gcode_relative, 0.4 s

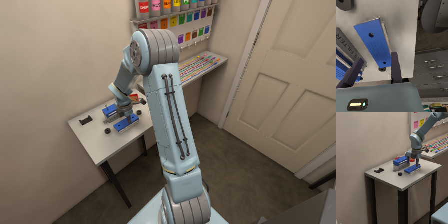R 518 -99 64, 0 0 -100, -100 0 0, 68. Base. Camera -1 127 635, 52 -50 -69, -70 -72 0

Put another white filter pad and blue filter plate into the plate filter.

G91 G1 X-0.9 Y0.5 Z-2.1
